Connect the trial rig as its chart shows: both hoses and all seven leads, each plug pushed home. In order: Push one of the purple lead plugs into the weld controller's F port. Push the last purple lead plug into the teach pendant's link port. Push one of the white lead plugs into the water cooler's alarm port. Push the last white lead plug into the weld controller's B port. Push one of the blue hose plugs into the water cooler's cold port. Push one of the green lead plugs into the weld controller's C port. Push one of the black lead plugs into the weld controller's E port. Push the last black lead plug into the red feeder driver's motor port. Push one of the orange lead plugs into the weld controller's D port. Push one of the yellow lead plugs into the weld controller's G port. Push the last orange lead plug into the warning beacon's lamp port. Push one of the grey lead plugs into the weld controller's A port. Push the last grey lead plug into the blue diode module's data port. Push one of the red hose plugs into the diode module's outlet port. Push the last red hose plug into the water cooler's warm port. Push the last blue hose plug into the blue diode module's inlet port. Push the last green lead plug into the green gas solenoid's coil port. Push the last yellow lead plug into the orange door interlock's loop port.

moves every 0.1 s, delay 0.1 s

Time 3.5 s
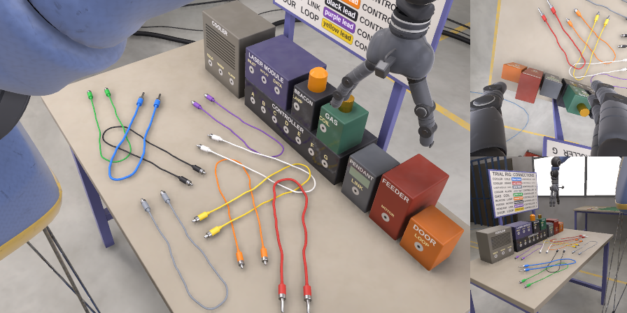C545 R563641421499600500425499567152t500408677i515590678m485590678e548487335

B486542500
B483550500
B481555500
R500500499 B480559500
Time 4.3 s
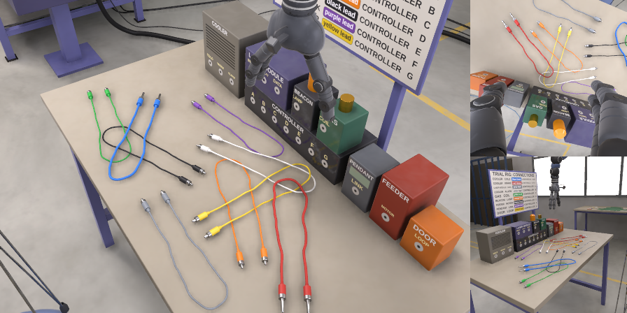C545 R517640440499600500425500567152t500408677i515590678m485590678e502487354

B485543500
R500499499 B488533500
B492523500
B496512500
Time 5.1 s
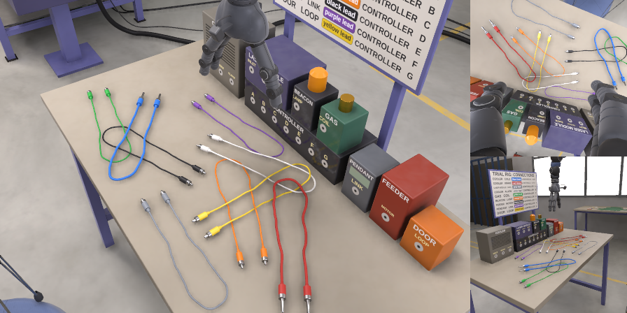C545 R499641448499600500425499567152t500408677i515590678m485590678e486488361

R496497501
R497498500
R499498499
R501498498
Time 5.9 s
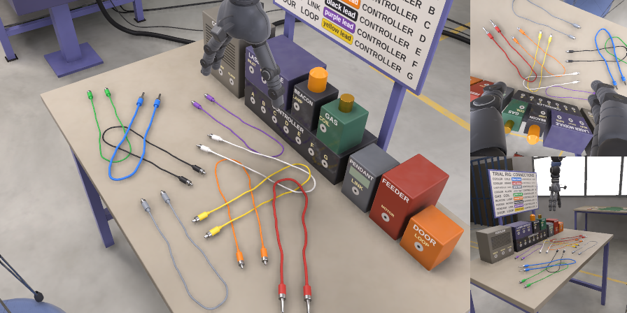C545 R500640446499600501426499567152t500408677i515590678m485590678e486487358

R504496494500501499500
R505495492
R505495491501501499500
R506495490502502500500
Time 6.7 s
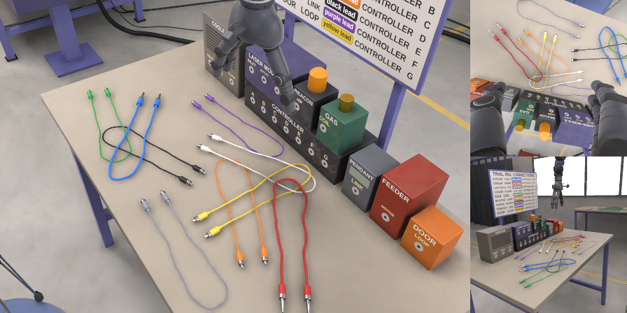C545 R506637439500600504428498570152t500408677i515590678m485590678e485487346

R507494486501502499500e499504482
R508495485502502500500e499504481
R508495485502502500500
R507495484502502500500
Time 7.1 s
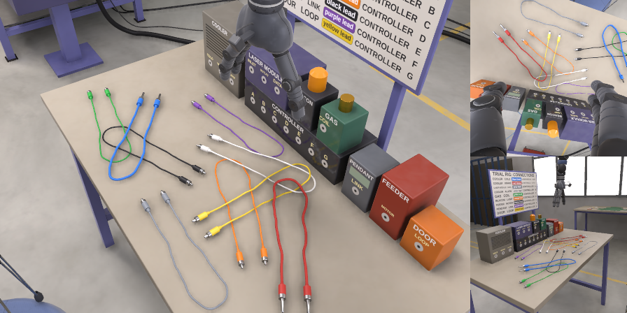C545 R510635433501600506430496572152t500408677i515590678m485590678e484488337

R507496483502502500500
R507496483502502500500
R506497483502502500500
R505498483502502500500e497507478
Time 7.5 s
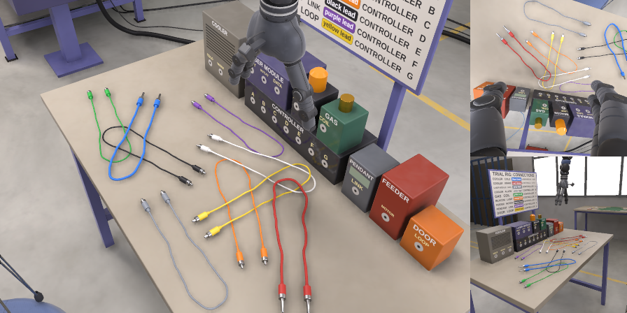C545 R514634425500600510433493574152t500408677i515590678m485590678e483491326

R505498482502502500500
R505499483503502500500
R504500483503502500500
R503501483503501500500
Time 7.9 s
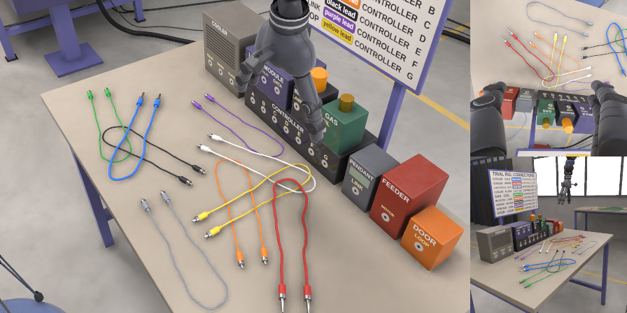C545 R517634417500599514435489575152t500408677i515590678m485590678e481496314

R502502484503501501500
R501504484503502501500e496514477
R500504485503502501500e496516477
R499505487504501501500e496520475
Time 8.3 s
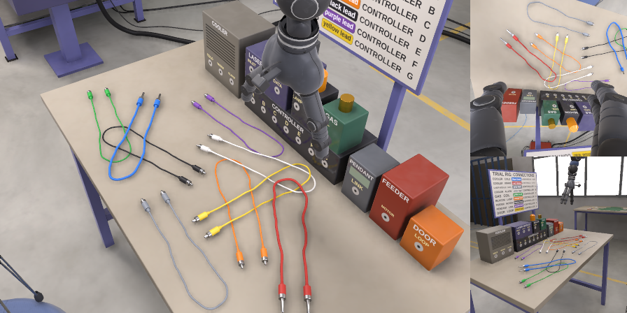C545 R518636410499598519437484576152t500408677i515590678m485590678e478502302

R498507488504501501500e497523476
R496508489504501502500
R495510491504500502500
R494511493505500502500
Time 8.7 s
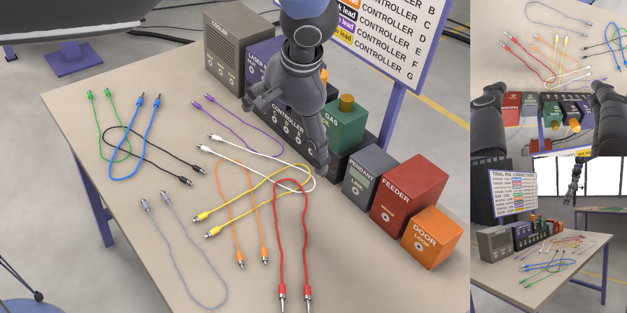C545 R518640405496596526438477576152t500408677i515590678m485590678e476512292

R493511495505500502500
R491512497505500502500e497531482
R490512500505500502500e497534482
R489513503505499502500e498534485
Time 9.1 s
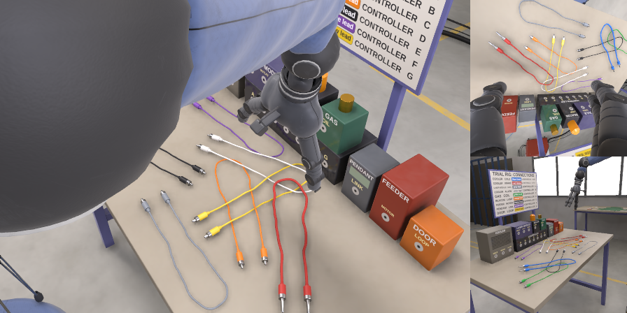C545 R515646404493594534439469573152t500408677i515590678m485590678e474525283

R488514505505498502500e499536488
R487515507506498502500e498537489
R486515510506498502500e498537489
R485514512506497502500e499537493
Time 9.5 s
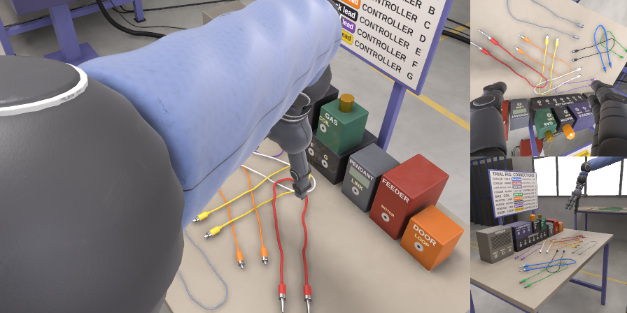C545 R510653407489590541439461569152t500408677i515590678m485590678e474540278

R484514514505497502500e500538495
R483515516505497502500e501537497
R484514517505497502500
R484514518505496502500
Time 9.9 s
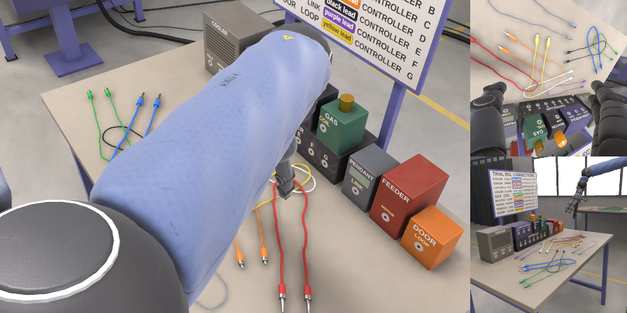C545 R503660413484586548437454562152t500408677i515590678m485590678e474556277

R483515518504496502500e502534505
R484513519504496502500e504528508
R485513519504496501500e504527509
R484514519503496501500e504527510
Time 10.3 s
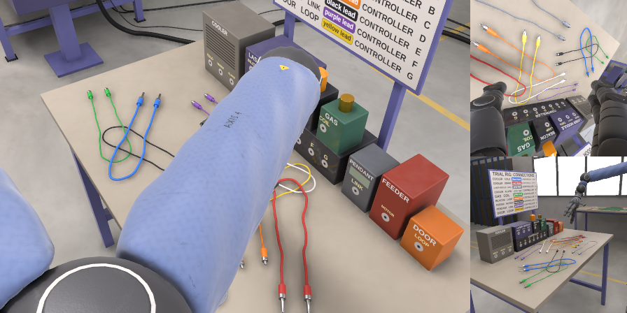C545 R496667422478582552435448555152t500408677i515590678m485590678e475570280

R484513518502495501500e504525511
R483513520502495500500e505524513
R482513521502494500500e506522515
R482511522502494500500e506523517
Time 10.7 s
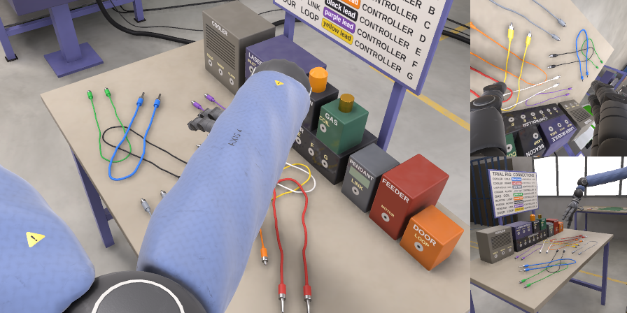C545 R489674431473580553431445548152t500408677i515590678m485590678e477581286

R483510522502494500500e506522518
R482510523502494500500e507518519
R481509524502493500500e508517521
R481508524501493499500e508517522
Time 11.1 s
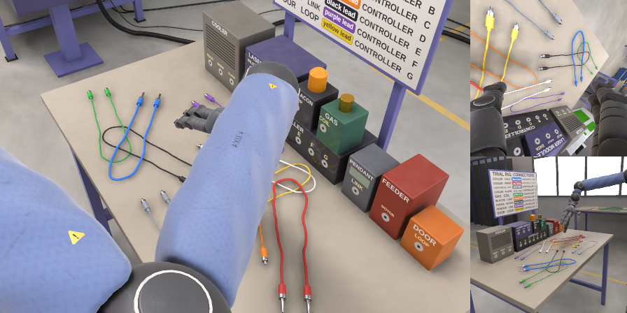C545 R482679441467579552427444539152t500408677i515590678m485590678e481590295

R481507525501493499500e508515523
R480505526502492499500e509513525
R480505525501492498500e509512525
R480504524501492498500e509510526
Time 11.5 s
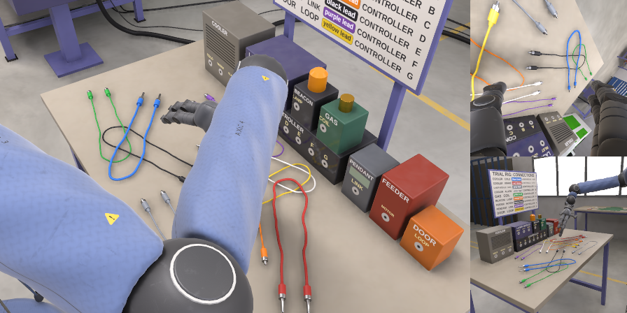C545 R473682452462578550422444528152t500408677i515590678m485590678e485596306

R480503525501492498500e509508527
R481503525501491498500e509508529
R481502524501491498500e509506529
R481500523501491497500e509504529
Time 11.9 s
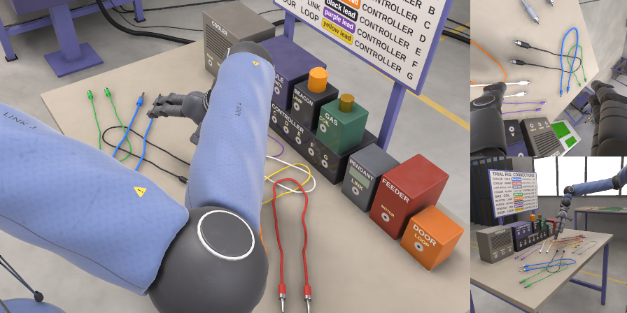C545 R465685463458578546418446517152t500408677i515590678m485590678e489599319

R481500522501491497500e508503529
R482500522500491497500e508502530
R483499522500491496500e509498531
R484498521500491496500e508498530
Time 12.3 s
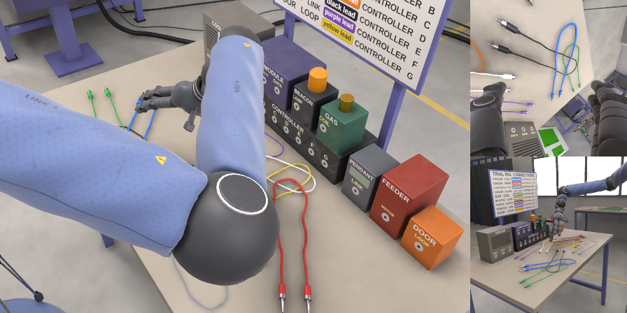C545 R457685473455580541414450504152t500408677i515590678m485590678e493600333

R485498519500492496500e507497529
R485498519500491496500e507495529
R485497518500491495500e507493530
R486497518500491495500e507491529
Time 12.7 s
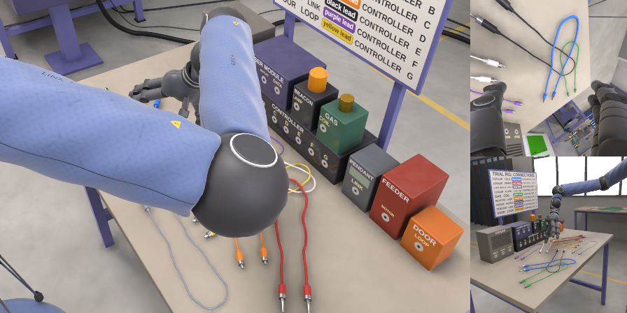C545 R451685482455582535411455492152t500408677i515590678m485590678e496598346

R487496517500491495500e506490529
R489496516500492495500e505489529
R489496515500492495500e505488529
R490496515500492495500e504489529
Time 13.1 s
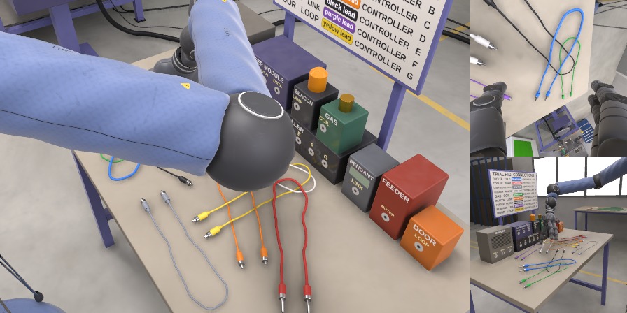C545 R446685489457585529410462479152t500408677i515590678m485590678e498593359

R491495514499492494500e503489530
R492495514499492494500e503486529
R493496513500492494500e503484526
R494495511500492494500e502485525
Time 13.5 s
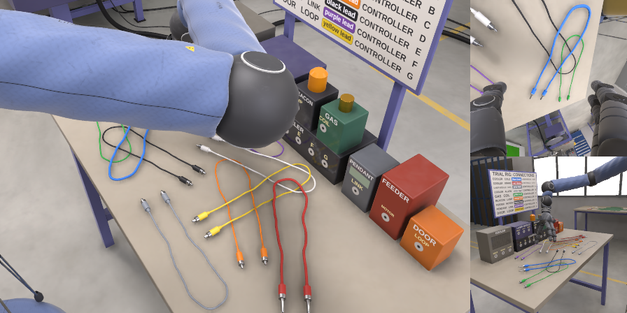C545 R443683495461589524410469468152t500408677i515590678m485590678e499587372

R495494510499493494500e501486525
R496494510499493494500e500486526
R497495510499493495500e500484524
R497495509499493495500e500483522
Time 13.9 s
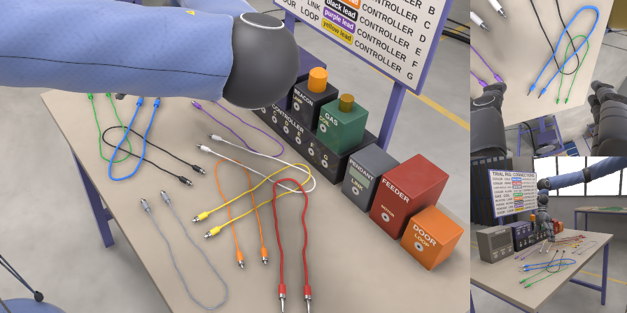C545 R442682500466592519412477458152t500408677i515590678m485590678e500580383

R498494509499493494500e499484522
R499494508499494494500e499484519
R500494507499495494500e498486520
R500494506499495494500e498486518
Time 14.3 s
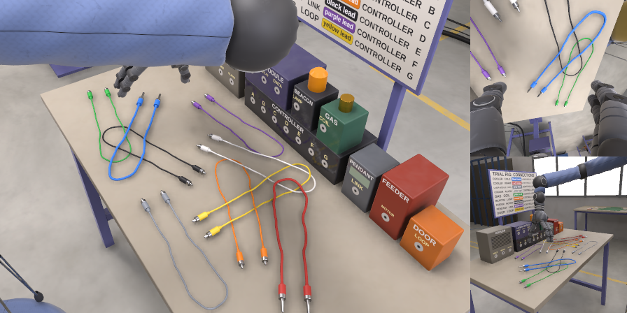C545 R442680503472595515415483449152t500408677i515590678m485590678e499572392

R501494506499495495500e498484517
R501494506499495495500e498484516
R502494505499495495500e497487516
R502494505499495495500e497487515
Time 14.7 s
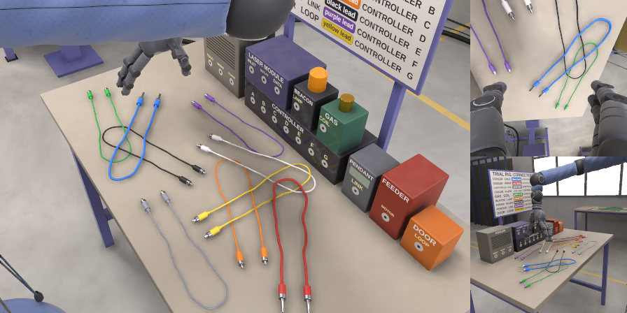C545 R443678506479597512418489443152t500408677i515590678m485590678e498565399

R502494505499496495500e497487514
R502495504499497495500e497490513
R502494504499497496500e497488512
R502494503499496496500e497488511
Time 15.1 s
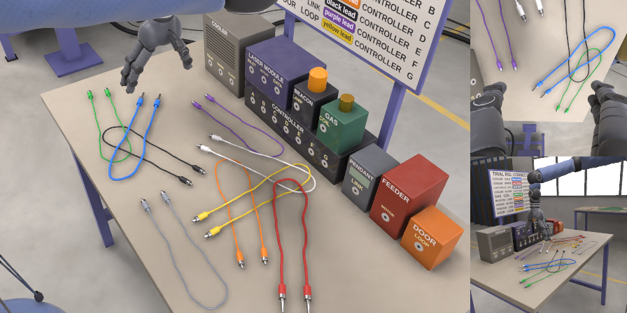C545 R445676508485598509422494438152t500408677i515590678m485590678e497559405

R502494503500497496500e498491508
R502495502499498497500e498493508
R502495502499498497500e498493508
R502495503500498497500e499492506
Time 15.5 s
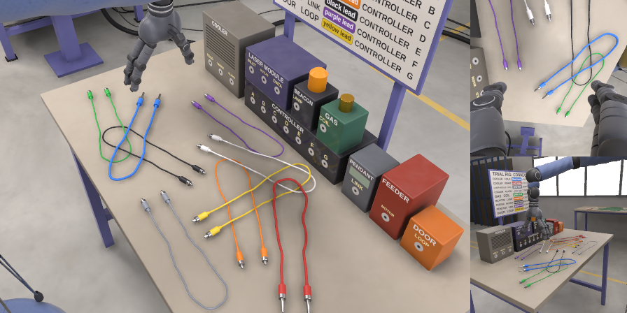C545 R447675509489599508424497435152t500408677i515590678m485590678e496555408

R501496502500498497500e498495505
R501497501499498498500e499495505
R501497501499498498500
R500496501
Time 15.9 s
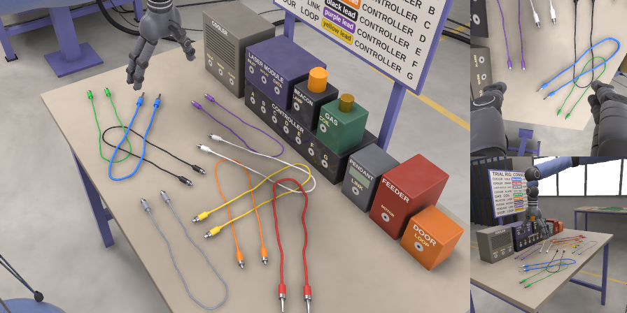C545 R448673510492599507426499433152t500408677i515590678m485590678e495552411

R499498500
R499498501500500499500
R499498501
R499498500
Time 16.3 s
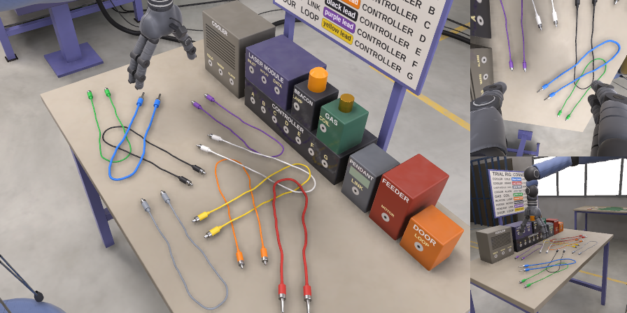C545 R448673511494600506427500432152t500408677i515590678m485590678e495551411

hold
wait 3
R498498500
R497498500
R496498500
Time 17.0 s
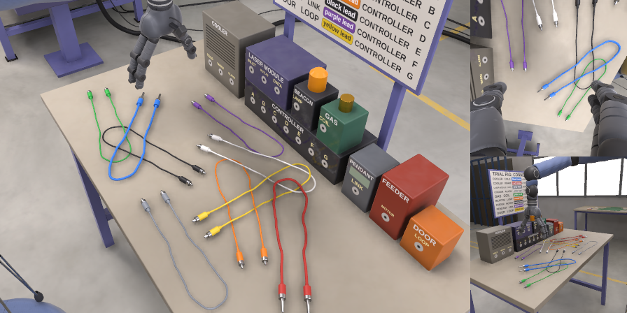C545 R448673510494600506427500432152t500408677i515590678m485590678e495551411

R497498500
hold
hold
R503498503t500506500i500494500m500494500
R507498506t500512500i500488500m500488500
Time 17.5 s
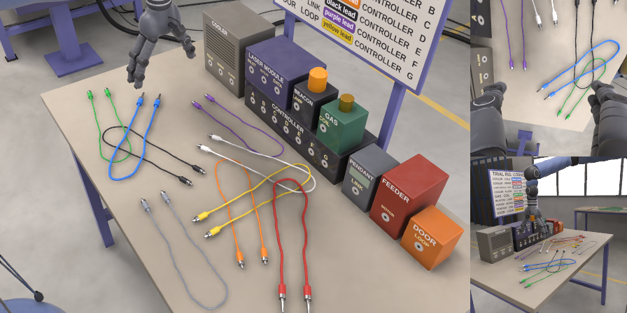C545 R448673511494600506427500432152t500409677i515590678m485590678e495551412

R512499509t500511500i500489500m500489500
R517501512t500509499i500490499m500490499
R523507516501500499500t500507499i500489499m500489499e498503506
R525515517t500506500i500489500m500489500
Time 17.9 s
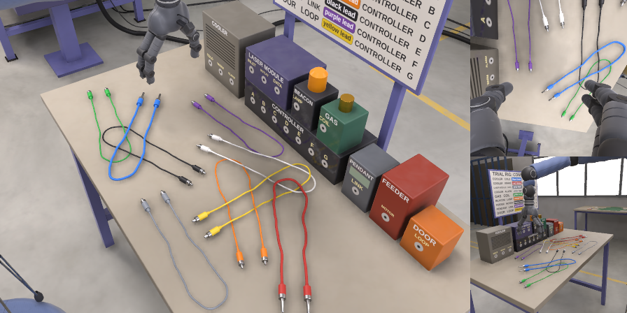C545 R455673516494600506427500432129t500423677i515574678m485574678e494552414

R523528515501500498500t500506500i500488500m500488500
R518539513t500507500i500488500m500488500
R512546509502500498500t500508500i500488500m500488500
R508546506502500497500t500508500i500488500m500488500e495526507
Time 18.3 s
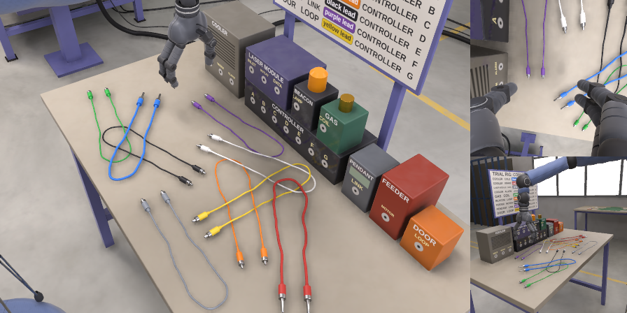C545 R465688522495600507427501432106t500431677i515559678m485559678e492561419

R505541503502500497500t500509500i500488498m500488498
R503534503t500509500i500488493m500488493
R501528501t500510500i500488488m500488488
R500520500t500510500i500487485m500487485
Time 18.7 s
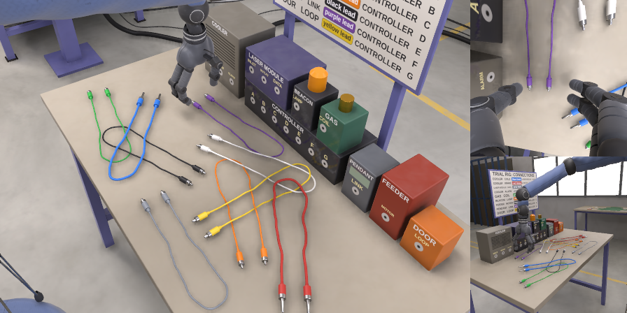C545 R468706524497600509427504432079t500442677i515543673m485543673e490570422

R499513500t500510498i500489489m500489489
R499506500501500499500t500512490i500490494m500490494
R498502500t500512485i500491498m500491498
Rt500512485i500495500m500495500
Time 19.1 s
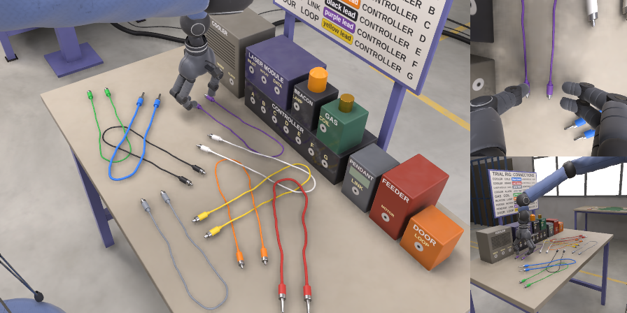C545 R469711524498600509427505432049t500457670i515529660m485529660e489573422

Rt500510491i500495500m500495500
Rt500507496
Rt500506499
Rt500505500
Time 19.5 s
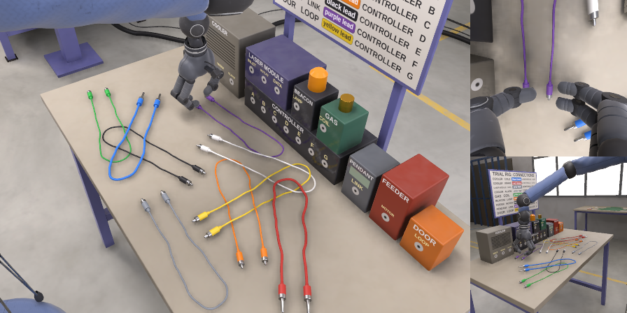C545 R468711524498600510427505432031t500470658i515523660m485523660e489573422

hold
Rt500504500i500499500m500499500
R499501500t500500501i500500501m500500501
R499503500t500502499i500498499m500498499
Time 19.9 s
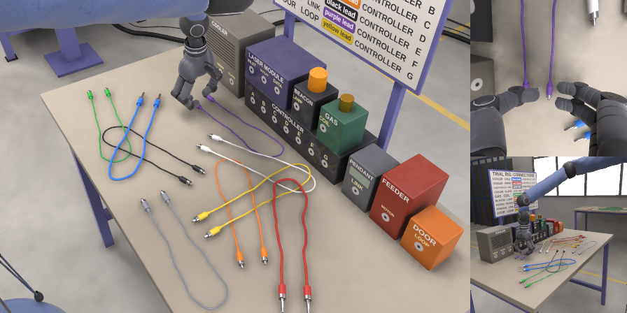C545 R468712524498600510427505432025t500475658i515522660m485522660e489573422

R498503500t500501500i500501500m500501500
R498503500i500501500m500501500
R498503500500499500500
R498503500
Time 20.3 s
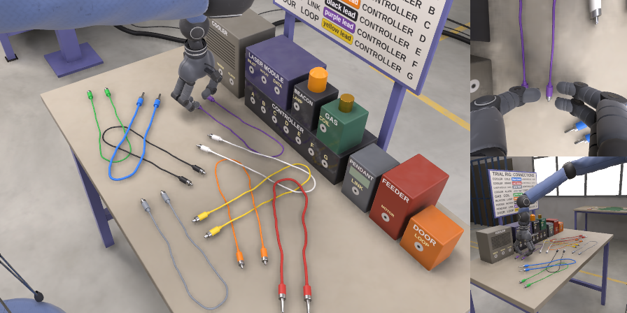C545 R468714524498600510427505432025t500475658i515522660m485522660e489575423

R499503500
R499504500
R499503500
R499503500
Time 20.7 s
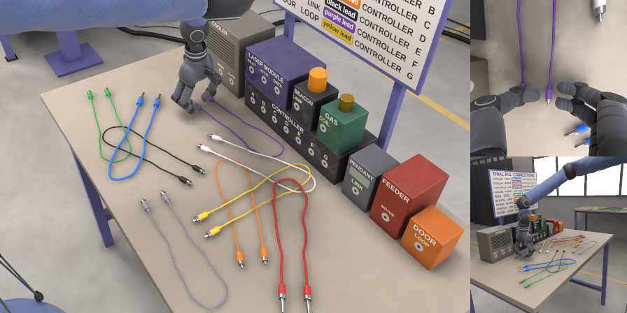C545 R468716524498600510428505431025t500475658i515523660m485523660e488576423

R498503500
R498503500
R499503500
R498503500
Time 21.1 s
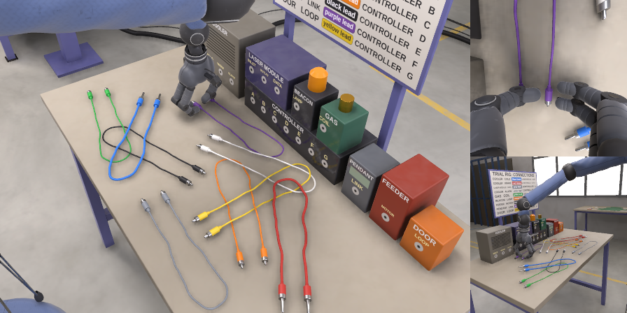C545 R468718525498600510428505431025t500475658i515523660m485523660e488577423

hold
hold
hold
R499499500t500505500i500495500m500495500
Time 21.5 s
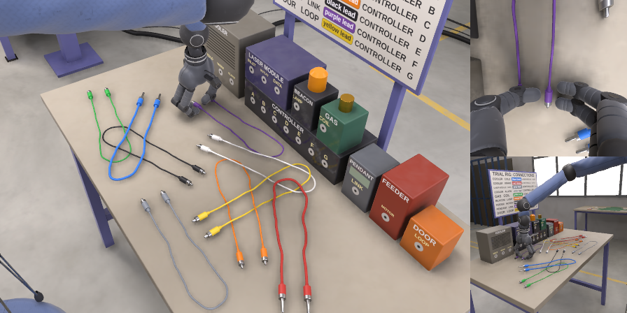C545 R468719525498600510428505431025t500476658i515523660m485523660e488578424

hold
Rt500504500i500495500m500495500
Rt500503500i500495500m500495500
Rt500503500i500495500m500495500
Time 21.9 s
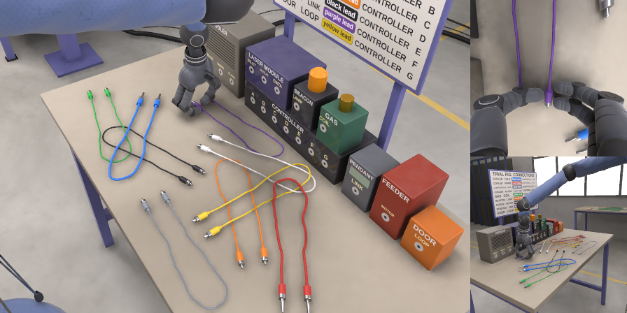C545 R468719525498600510428505431015t500480658i515518660m485518660e488578424

Rt500503500i500495500m500495500
Rt500504500i500495500m500495500
Rt500504500i500495500m500495500
Rt500499500i500495500m500500499
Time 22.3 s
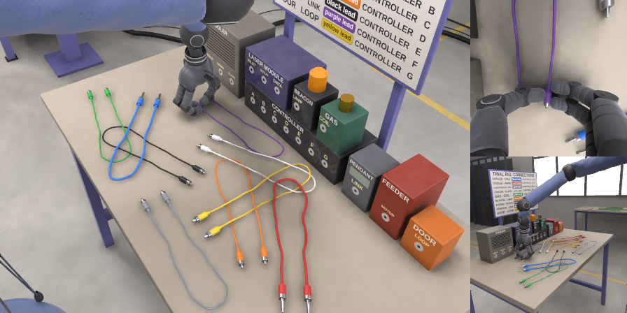C545 R468719525498600510428505431006t500484659i515512660m485513661e488578424

Rt500501499i500500499m500498498
Rt500506496i500497497m500495496
Rt500511494i500493496m500490496
Rt500513493i500490495m500488495
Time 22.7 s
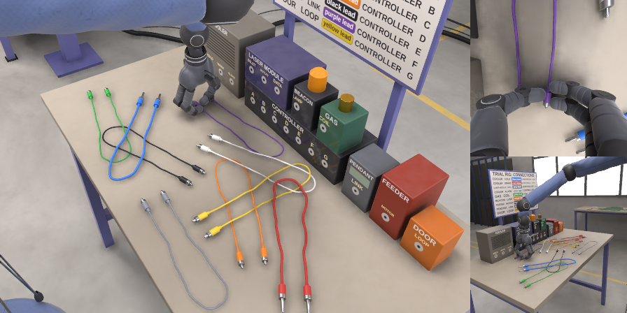C545 R468719525498600510428505431005t500484658i515510660m485513660e488578424

R499497499
R499492499m500488494
R499485500500501500500t500513492
R500477498500503500500e504487496
